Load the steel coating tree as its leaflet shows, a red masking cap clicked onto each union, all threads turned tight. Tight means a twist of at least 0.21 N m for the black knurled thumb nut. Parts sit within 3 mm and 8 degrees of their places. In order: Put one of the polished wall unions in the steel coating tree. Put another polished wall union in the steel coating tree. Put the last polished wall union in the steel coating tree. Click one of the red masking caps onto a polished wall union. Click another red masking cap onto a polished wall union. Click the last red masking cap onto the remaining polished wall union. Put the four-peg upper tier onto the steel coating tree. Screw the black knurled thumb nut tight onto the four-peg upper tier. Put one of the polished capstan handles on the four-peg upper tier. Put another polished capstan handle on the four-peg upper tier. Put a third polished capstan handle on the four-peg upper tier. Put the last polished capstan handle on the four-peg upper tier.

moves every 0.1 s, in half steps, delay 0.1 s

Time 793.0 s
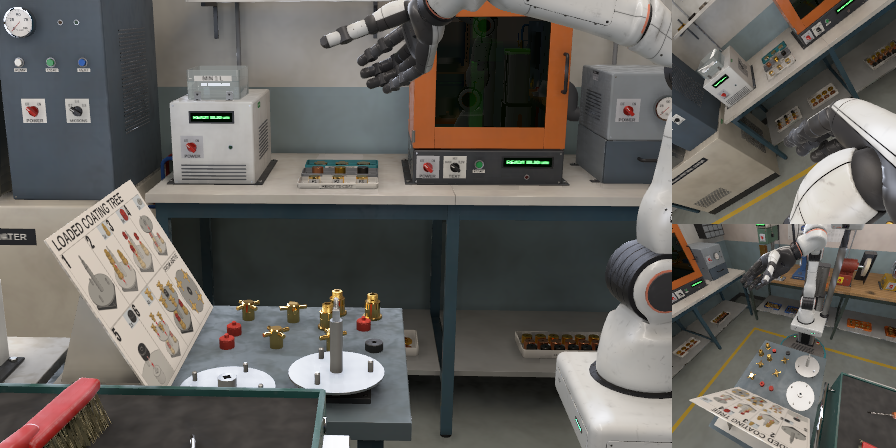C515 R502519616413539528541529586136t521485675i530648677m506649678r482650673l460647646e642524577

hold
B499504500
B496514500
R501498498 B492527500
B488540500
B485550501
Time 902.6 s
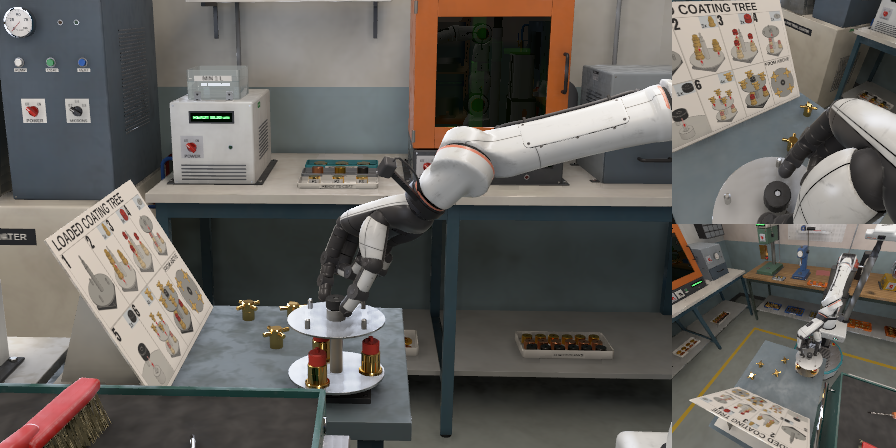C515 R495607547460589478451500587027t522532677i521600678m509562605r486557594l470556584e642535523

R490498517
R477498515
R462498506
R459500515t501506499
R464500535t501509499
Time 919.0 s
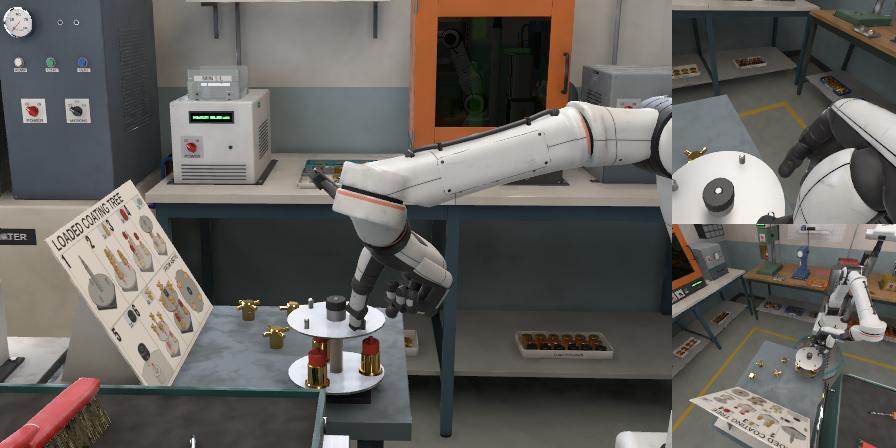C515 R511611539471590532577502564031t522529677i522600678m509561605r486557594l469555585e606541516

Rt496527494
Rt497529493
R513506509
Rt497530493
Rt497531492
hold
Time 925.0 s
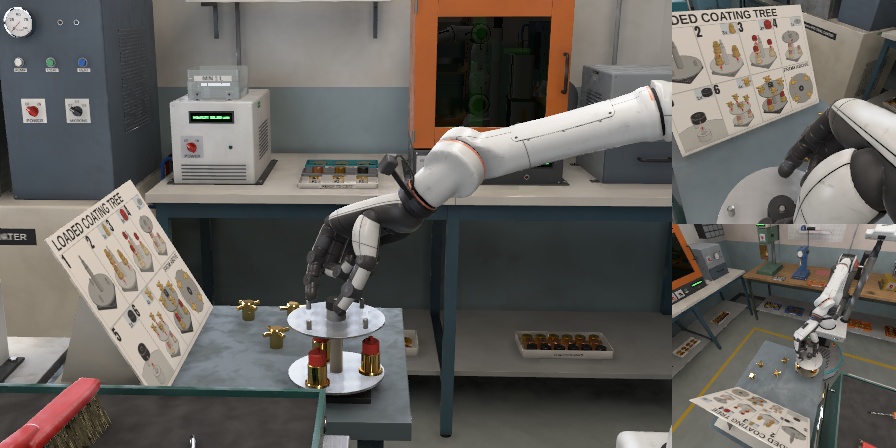C515 R490607549459586470441500581033t521526677i522601678m509561605r486557594l469555585e638535524

R489498551t499511499
R515500556t496511498
R541500537t494505499
R555500512t495500500
R547498483t499497500
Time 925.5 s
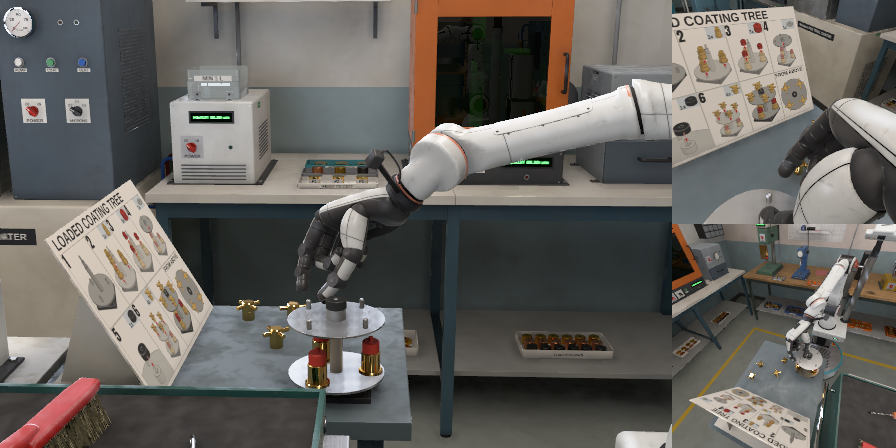C515 R489607559459586470441500581021t522538676i522601678m509561605r486557594l469555585e635535525

R529498461t500494501
R506500453t502492501
R491500453t505487503
R492504457t510481504
R500506463t511475506
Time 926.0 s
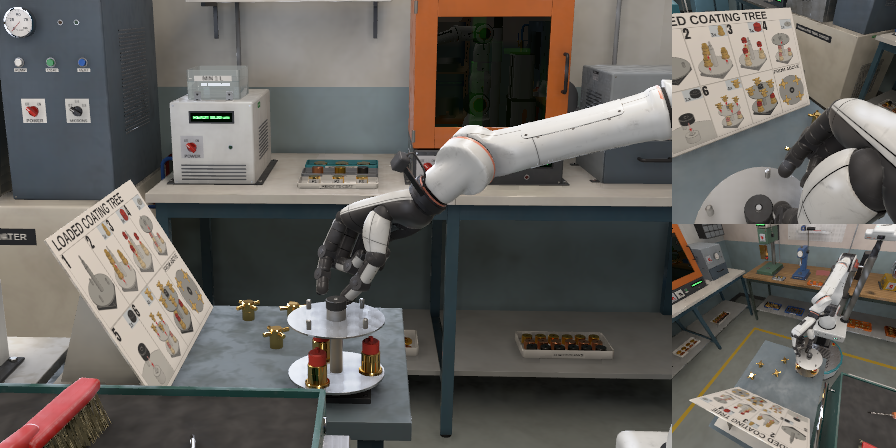C515 R495607553459587472441498581009t510550671i522601678m509561605r486557594l469555585e643535523

R503508466t516469507
R502508468t520463508
R501502487t509492501
Rt498507499
Rt495512499
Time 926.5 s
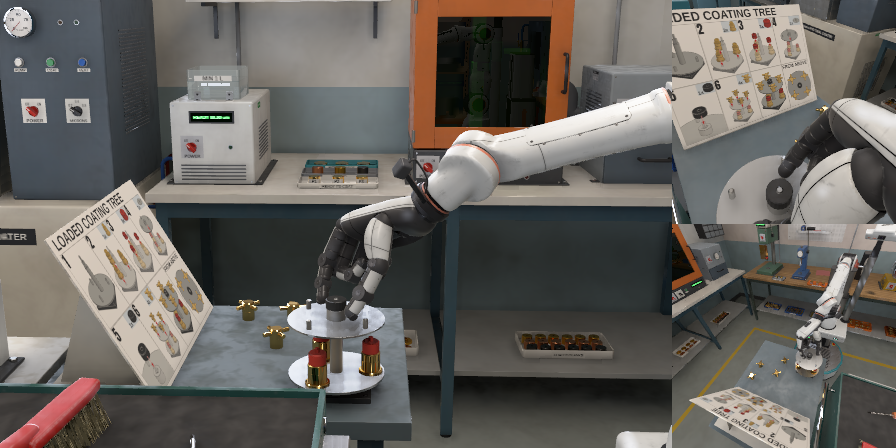C515 R496608546459586471441499581039t527520678i522601678m509561605r486557594l469555585e644535522

Rt496509499
Rt498504500
hold
hold
R502500501
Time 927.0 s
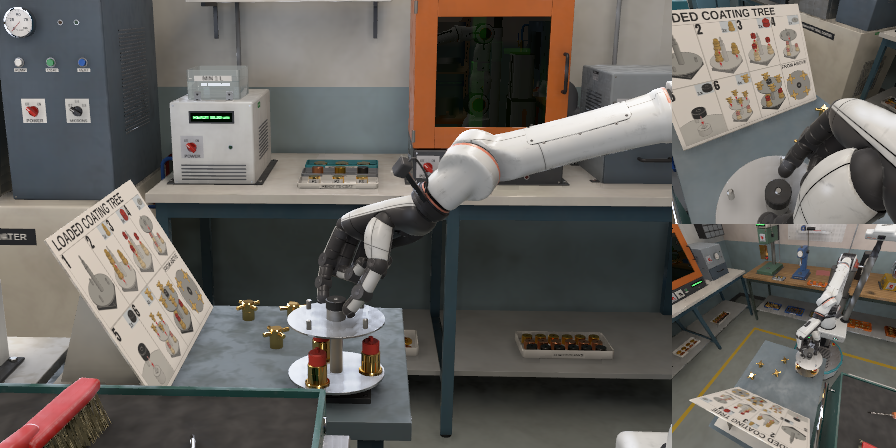C515 R496608547459586471441500581027t521532677i522601678m509561605r486557594l469555585e644535522

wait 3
R500498500t500505500i500496500
R498498499
Rt500505500i500496500
Rt500505500i500495500
Rt500505500
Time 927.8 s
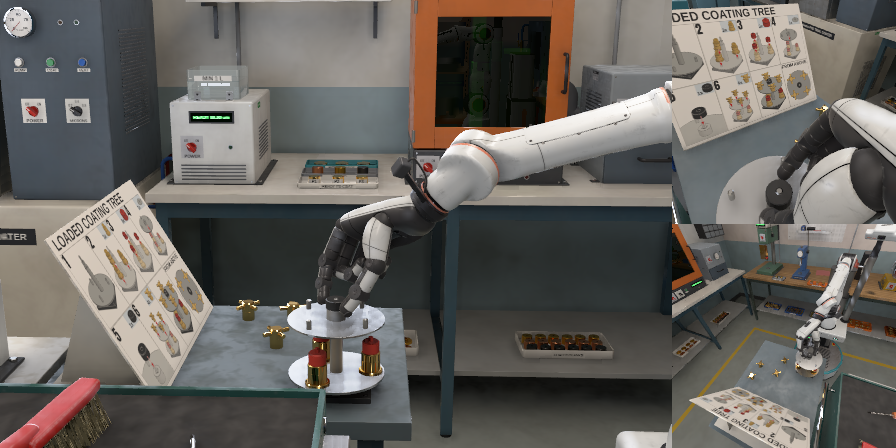C515 R495608547459586471441500581020t522538677i522597678m509561605r486557594l469555585e644535523

Rt500505500i500495500
Rt500501500i500495500
Rt500499500i500495500
Rt500506499i500496499
R502500499500502500500t501518495i502486495m500501497r500500497l501501497
R503500497499514498500t502529491i503476491m500499495r500500496l501501496
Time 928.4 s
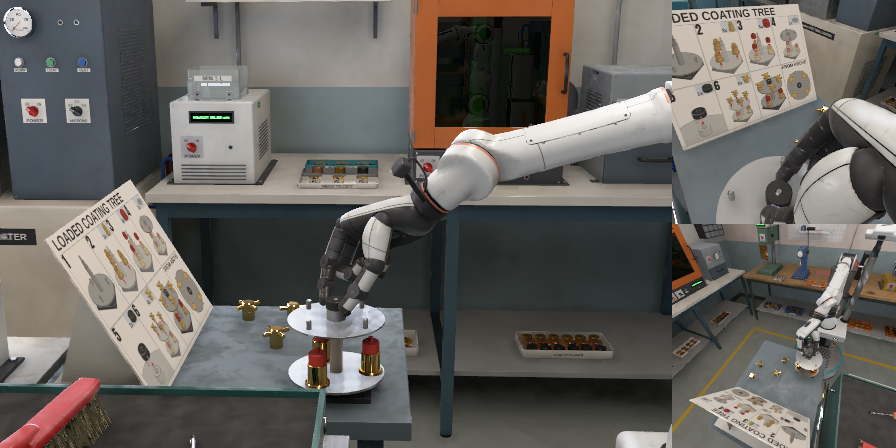C515 R495608547459586471441500581014t522541677i522591678m509561605r486557594l469555585e644535523

R503500497499528498500t503531489i504472490m500500495r500500496
R503500497500534500500t503529490m500500495r500500496l501501496
R503498497500534500500m500500495r500500496
R503500497502534499500m500500496r500501496l501501497
R503500497502536499500t507528491m500500496r500501496l500501497
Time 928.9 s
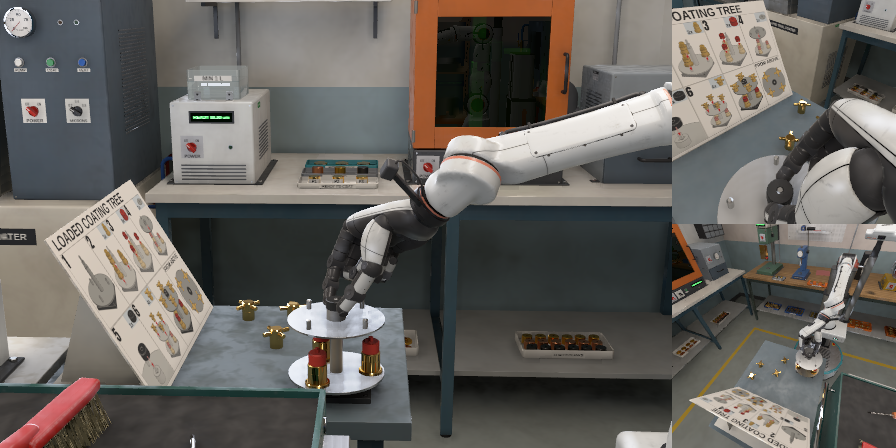C515 R496608546454586480461500592010t518545676i522590678m509562598r486557587l470557579e643535523

R503500497500536500500m500500496r500501496l500501497
R501500498499536498500t509528491m500500496r500501496l500501497
R501500498499536498500m500501496r499501496l500501497
R501500498502536499500
R499500496502534499500t511528491m499502498r499502498l500501498
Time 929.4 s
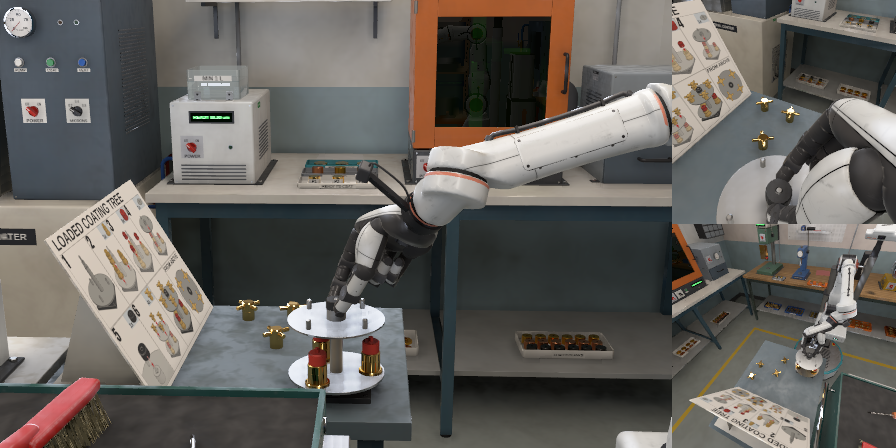C515 R496608546450586496493500600010t516545676i521590678m510562591r486559581l469559574e636535523

R497500497500532500500
R498502499500522500500
hold
hold
R501500502t509522494i503479493
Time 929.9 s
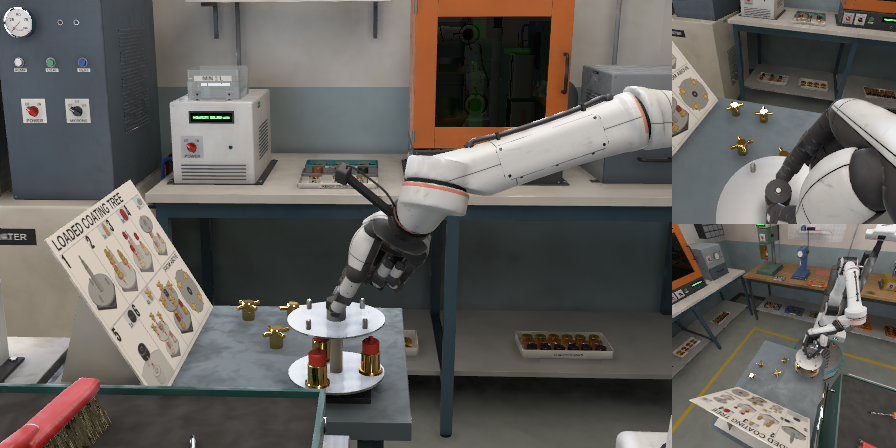C515 R496608546450586508515500599011t517545676i522590678m509564589r485560580l469560572e627536522

R501498502t503507498i501493498
Rt500499500i500501500
R501496502t500499500i500501500
Rt501499500i500502500
R500496500t501498500i500502500
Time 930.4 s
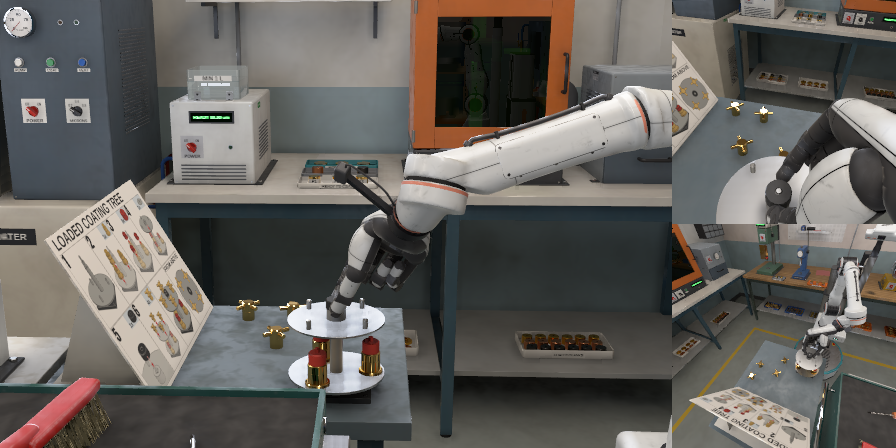C515 R496607546450586508515500599014t516542676i522592678m509564589r485560580l469560572e627536522

R502500499t502494500i500505500m500499502r500499502l500499502
R502504501t504490500i500507500m500501505r501496504l500500504
R502504501t504493500m500500507r500498508l500498505
Rm500500508r500499506l501497508
Rm500500506r500500504l501498505
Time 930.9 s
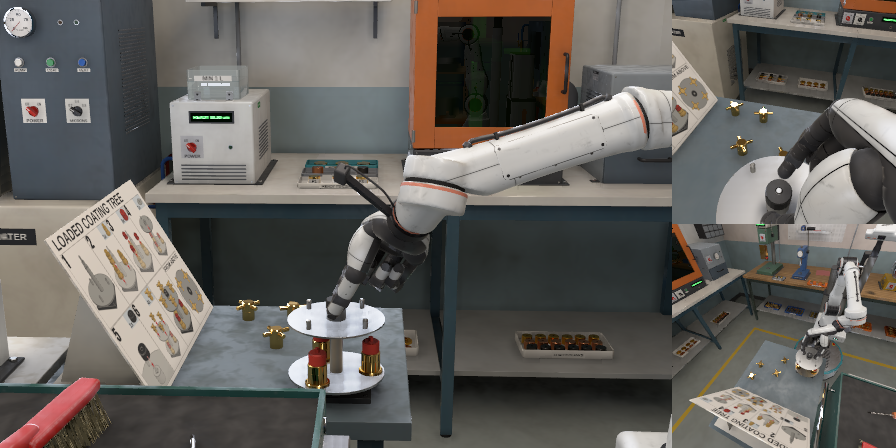C515 R496608546450586508515500599027t520533676i522600678m509564594r486557584l468559576e627536522

Rm500497507r500500503
Rt501502501i500497500m500498507r500500506l501499504
Rt501504501i500495500m500499505
hold
Rt500505500i499495500
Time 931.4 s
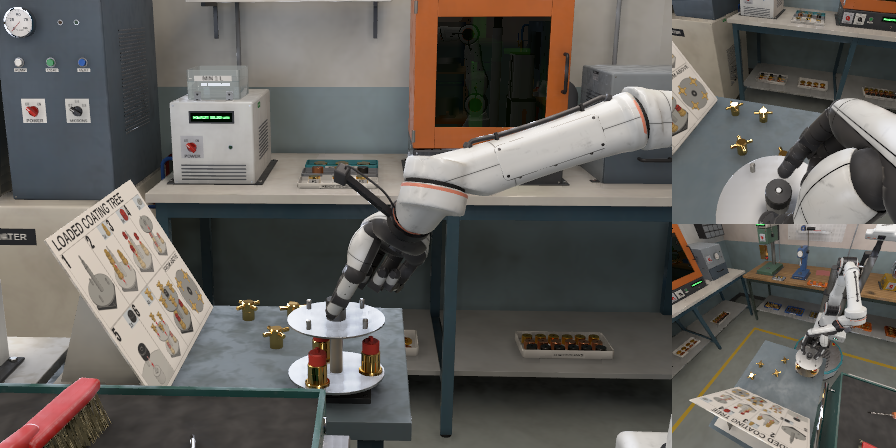C515 R496608546450586508516500599024t521534677i522598678m509561605r486557593l470556584e627536522

Rt500505500i499495500
Rt500505500i500495500
Rt500505500i500494500
Rt500505500i500494500
Rt500506498i500494498
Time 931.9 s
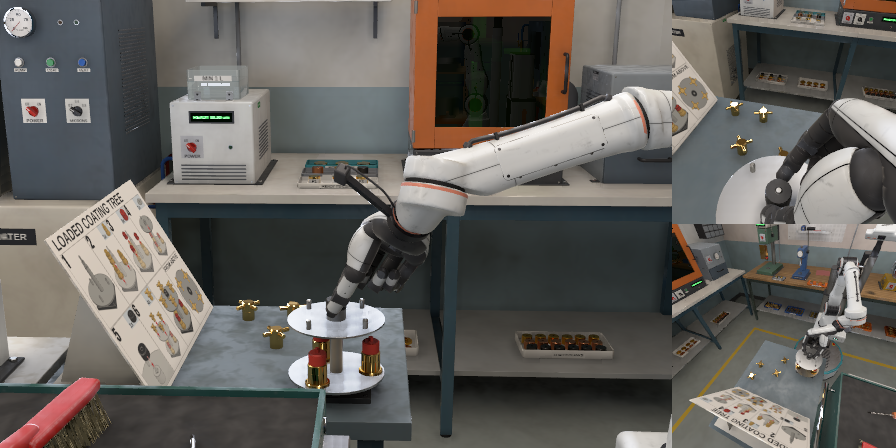C515 R496608546450586508516500599014t521541677i522592679m509562605r486557594l470556585e627536522

Rt501517495i502483495m500500496r500501496l500500497
Rt503527491i505473490r500500496l501500496
Rt503529490i505471489m500500495r500500496l501501496
R502498499500502500500t503530490i505470489m500500495r500500496l501501496
R501498498500514500500r500500496
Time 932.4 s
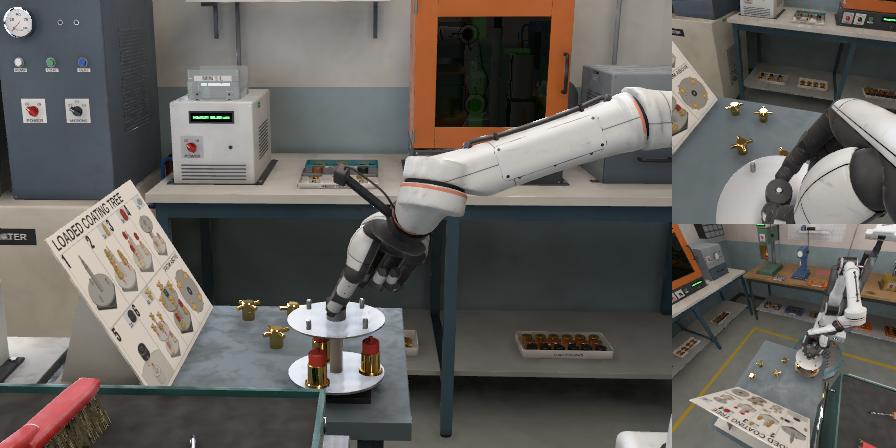C515 R496608546450586508516500599011t522543676i522590678m509562600r486557589l470556581e627536522

R503498497498528501500m500500496r500501496l501501497
R501498496500534500500m500500496r500501496l500501497
R499498496499534498500
R499498496499534498500m500500496r499501496l500501497
R499500496500536500500t507529490m500500496l500501497
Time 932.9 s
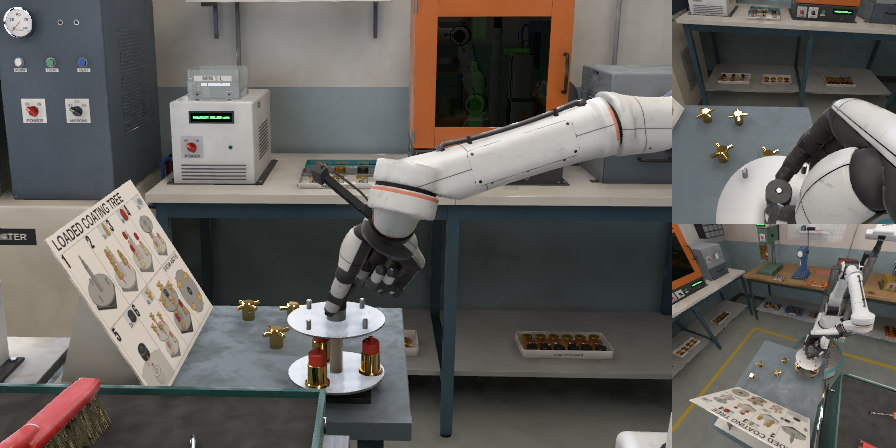C515 R496608546454587520541500591010t518544676i522590678m509562594r486558583l470558576e617538520

R499500496500536500500
R499500498500536500500t510529491m500501497r500502498l500501498
R499500498500534500500
R499500498502536499500
R494500502502536499500
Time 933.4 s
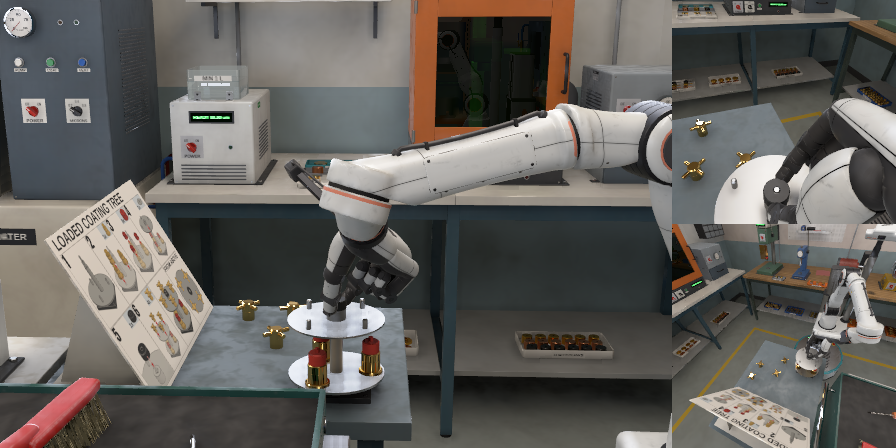C515 R496608545463587534568501574010t516545676i522590678m509563589r486560580l469559572e602543516

R494500502500534500500t512527491m500501500
R497502503500522500500
hold
R496500509
Rt513525491r499501499
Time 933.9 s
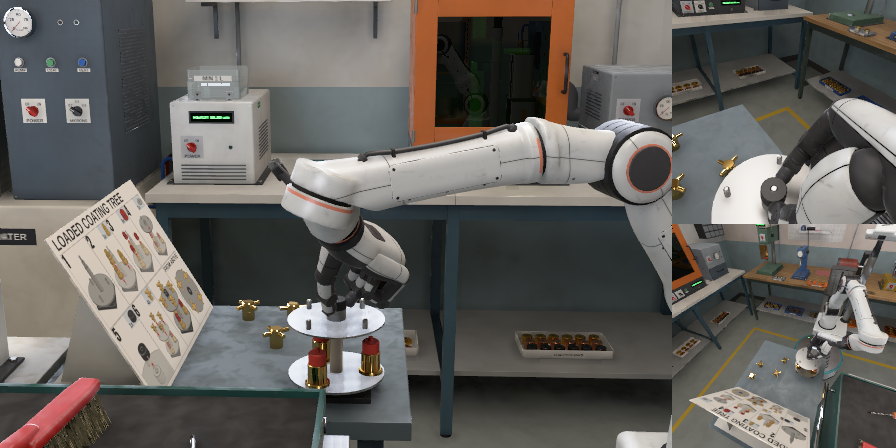C515 R496608544471587540581500559008t516547675i522590678m510564589r486561579l469560572e592549515

Rt510519494i503477492r500501500
Rt503506499i501492498r500501500
R496498509t500499500i500501500r500499500
R496496509t500499500i500501500r500499500
Rt501498500i500501500
R500496508t501498500i500501500
R501492504t502494500i500504499m500499502r500499502l500499502
R507482496t505489501i500509500m500501505
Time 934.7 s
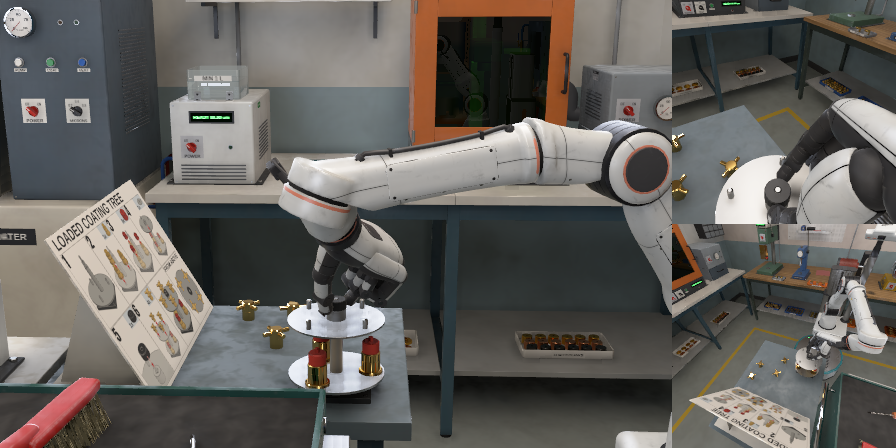C515 R495607545471587541581500559014t515543675i521593678m510564589r486560580l469560572e591549515

R513474488t506490501i500506500m500500507r500498508l501497507
R518470481498500499500t504494501m499500508l501499504
R518476476498504499500t501499501m499499508l501498507
R520496474495508497500m500499504r500500503l501499506
R521514471492508494500t500501500m500500503r500500503
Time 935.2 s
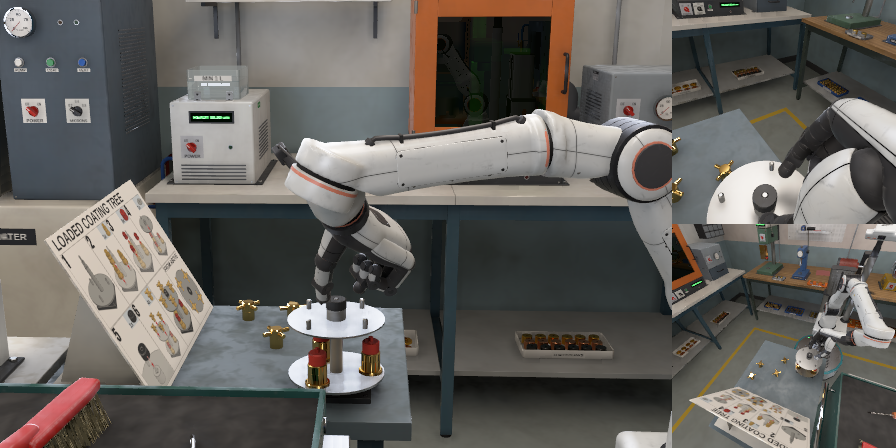C515 R498602541471587540581500558028t521532677i521601678m509563599r486558588l469557579e593548514

R522528473492510494500m500500503r500500503
R517536479492510494500r500500503l500500501
R509534489m500500503r500500503
R506524498m500499502
R504512501m500499502
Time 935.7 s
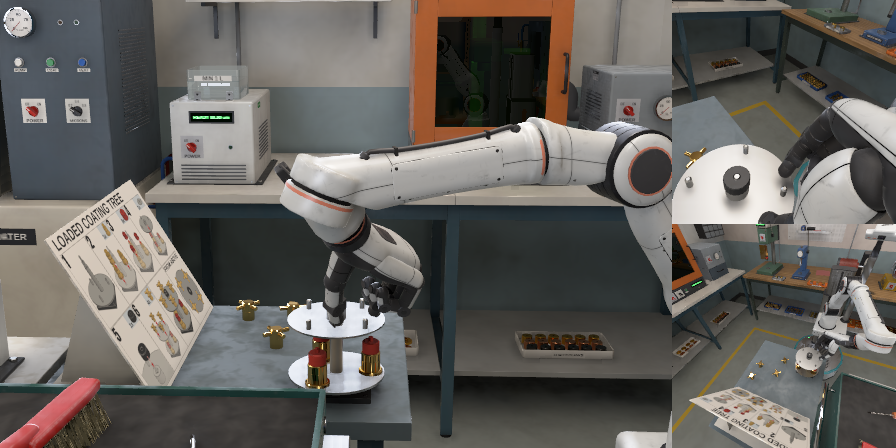C515 R503609534478590537586500552027t521533677i521601678m509563604r486558593l469556584e591550513

R502502501
Rr500499500
Rt500499500
R500500500
R491502490
R483504482
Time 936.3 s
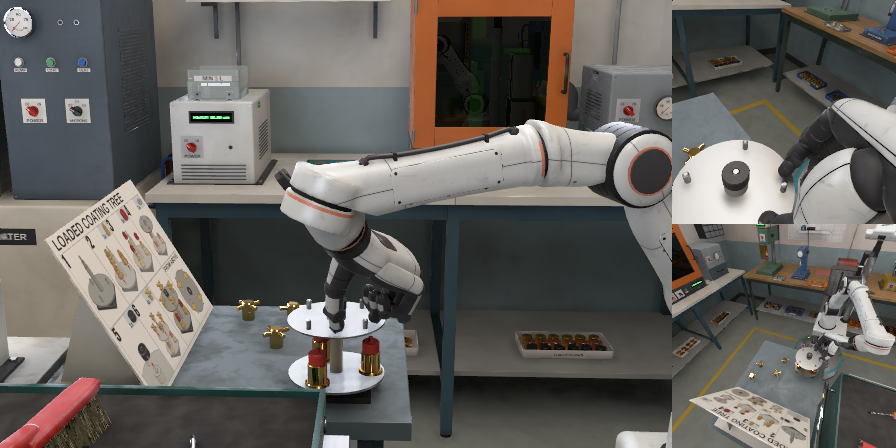C515 R502611534478591536586500552026t521534677i521601678m509562605r486557593l469556584e591550513

R488504485t500498500
hold
R499504498t499499500i500496499
Rt499504500i500492499m500500498r500501499l501500499
Rt500508499i501488498m500499495r500500496l501501496
Rt500512498i501483497
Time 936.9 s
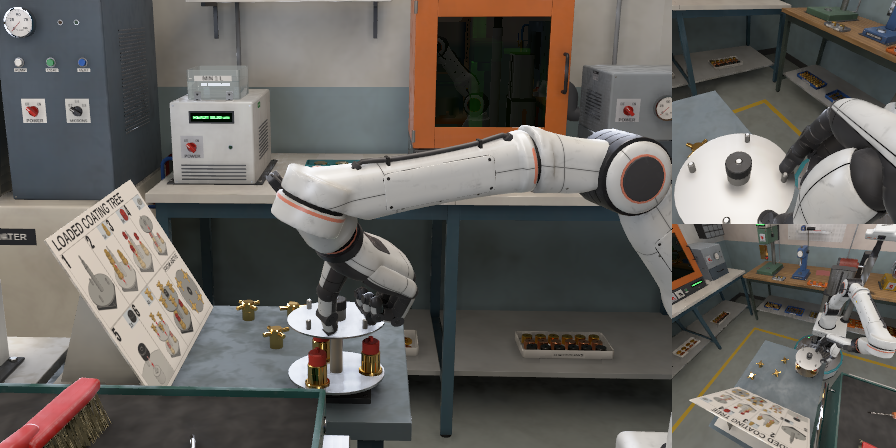C515 R500611532478590536585500552027t522535676i521605679m509562604r486557593l470556584e588552511

Rm500500495r500500496l501501496
R496502495t500503499i501487498m500500495r500500496l501501497
R494502491t499488502i500496500m500501506r500500503l500499502
Rr499501505l499500504
Ri499493499
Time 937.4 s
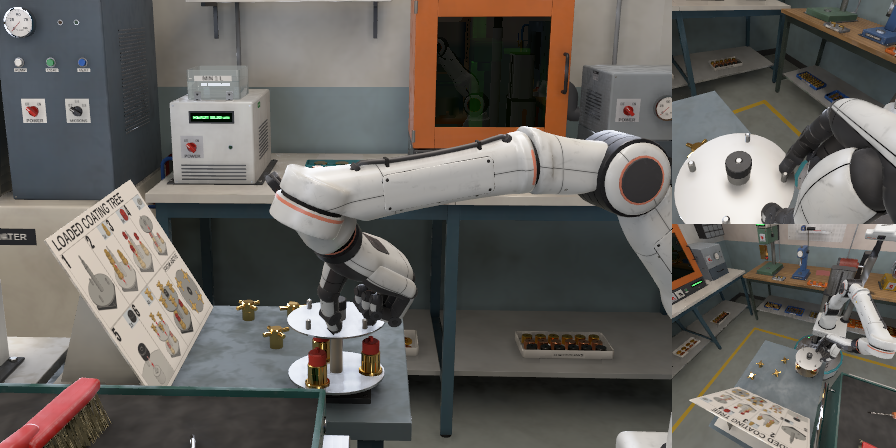C515 R500611531479590537586499552024t522538676i522606679m509561602r486557590l470556580e588552511

Ri499490499r500500503l500500503
R499504496i500488499l501499501
Ri500487498l501499501
Ri501486498
Ri501485498
R496504493i501484498
R493504489i501483497
Ri501481497
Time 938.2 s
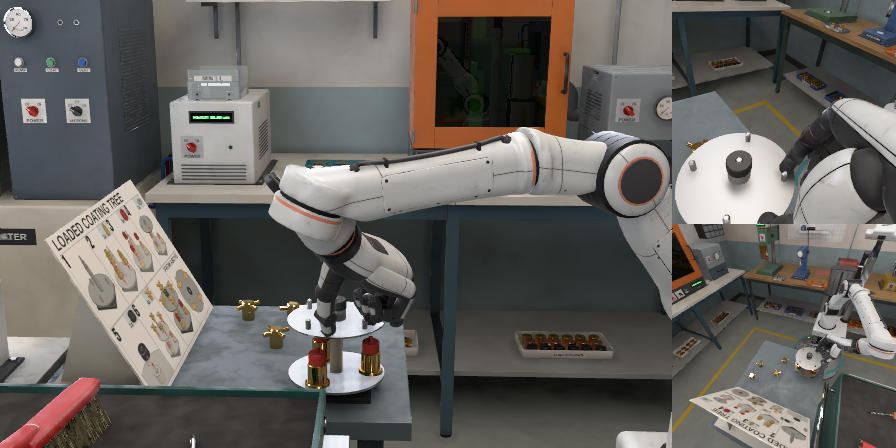C515 R500611531479590537586499552030t521532677i521607679m509562606r486557594l470556584e587553511

Ri501479496
Ri501477496
Ri501476496
Ri501475495
Ri502474495
Ri502473495
R492504488i503472494
R490504486i503471494
R490504486i503470493
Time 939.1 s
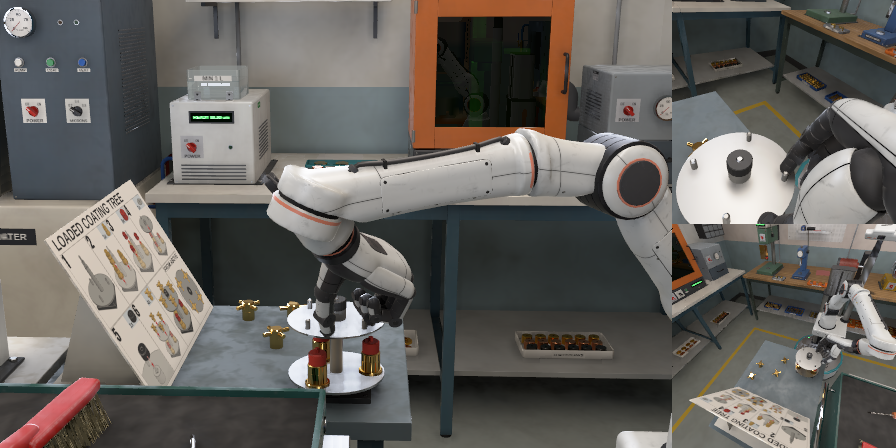C515 R499611531479590537586499552030t521532677i521607679m509562606r486557594l470556584e587553511

Ri503469493
Ri504467492
Ri504466492
Ri504465491
Ri504463491
Ri505462490
R489504484i505461490
R487504483i505461489
R487504483i505459489
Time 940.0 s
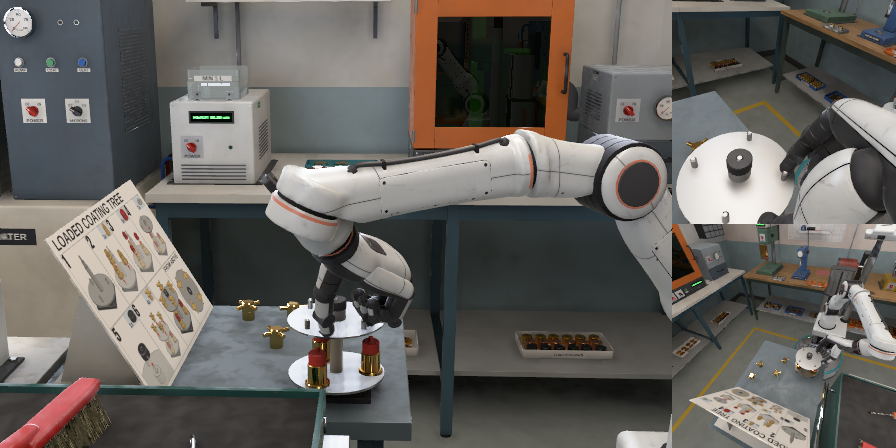C515 R499611531479590537586499552030t521532677i521607679m509562606r486557594l470556584e586553511

Ri505459488
hold
Ri505459488
hold
hold
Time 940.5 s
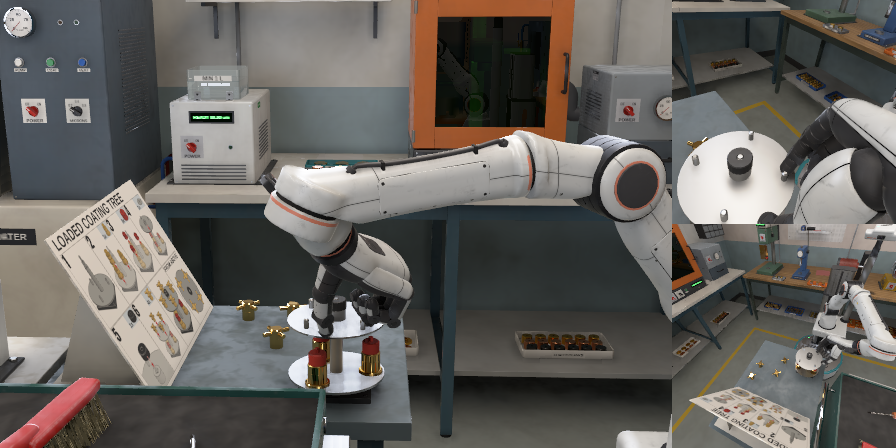C515 R499611531479590537586499552030t521532677i520606678m509562606r486557594l470556584e586554510

R507504504
R525504522
R517502518
R505502509t500508499i504474491
Rt501512499i503480493
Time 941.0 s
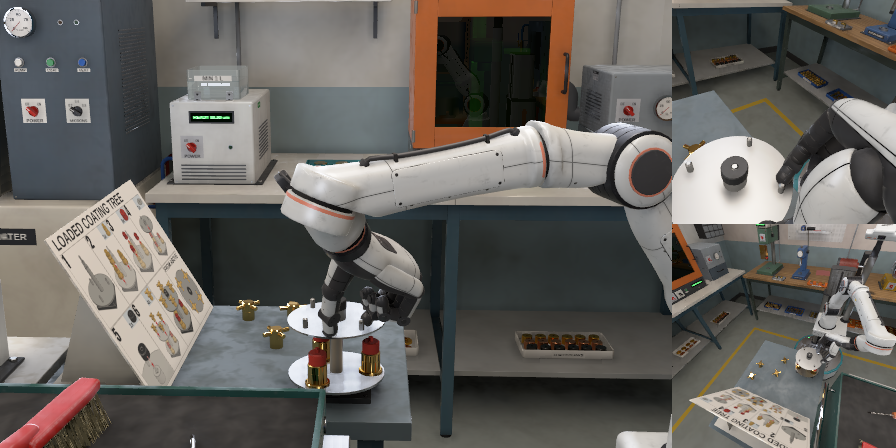C515 R502611533477591536585501552030t520524677i522588675m509562606r486557594l470556584e591550512

Rt501514498i503482494
R498500501t502516498i503485495
R501486498t502517498i502487496
R507472494t503516498i502489497
R512466491t500501500i500496499
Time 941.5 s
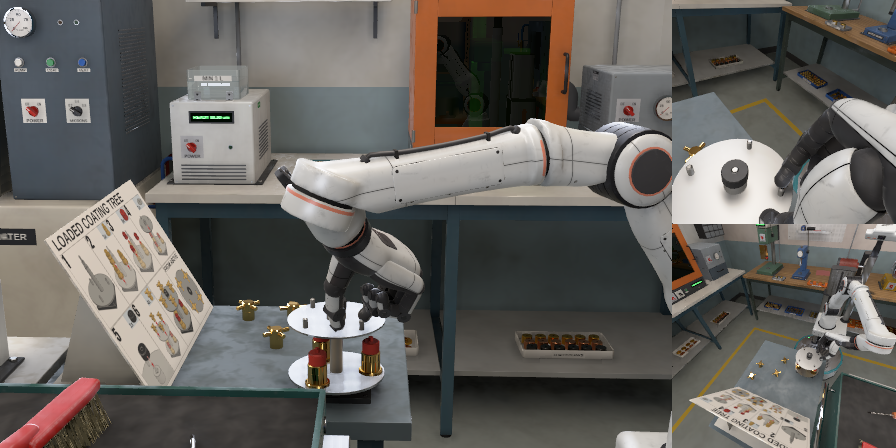C515 R503609533478591536585501552012t522538676i524582674m509562606r486557594l470556584e591550512

R514468496502496499500t499494501i499506502
R511482501t499493501i497518505
Ri498519504
Rt500498500
R502498501500500500500
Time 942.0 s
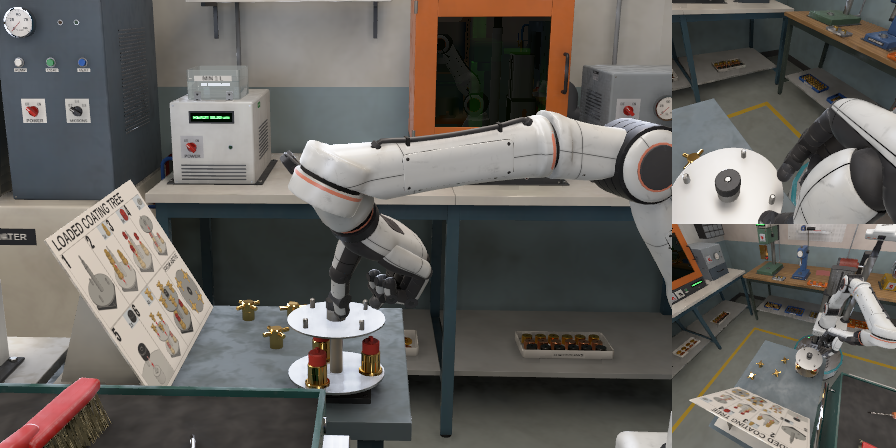C515 R504604532477591536584500554024t521534676i522597677m509562606r486557594l470556584e593548512

R505500505
R520518521500492500500i499501500
R541540543500482500500
R545540544498480501500
R527522524
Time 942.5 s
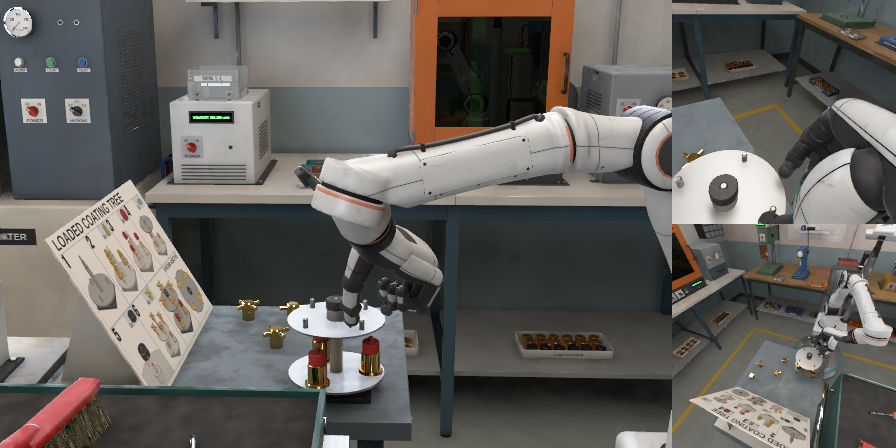C515 R509610537474590534579500561027t521532676i521600678m509562606r486557594l470556584e600544514

hold
Rt498509499
Rt497510499
Rt497512499
Rt497513499
Rt497514499
R508506508t497515498
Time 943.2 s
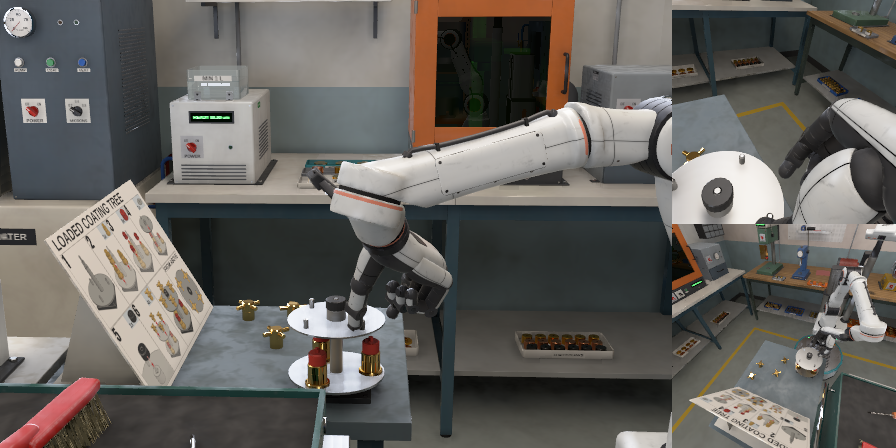C515 R511611538472591532578501563033t523527677i521600678m509562606r486557594l470556584e605542516

R511506509t496516498
R511506509t496517497
Rt496518497
Rt496520496
Rt496521496
Rt496523496
Rt497524496
R505506503t497525495
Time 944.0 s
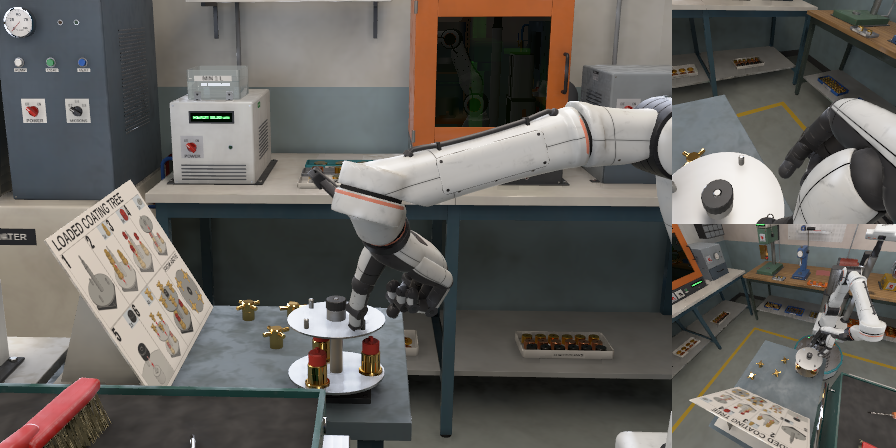C515 R511611539472590532578501563033t522527677i521600678m509562606r486557594l470556584e606542516

R495506495t497526495
R489506491t497525494
Rt497522495
hold
Rt496514496
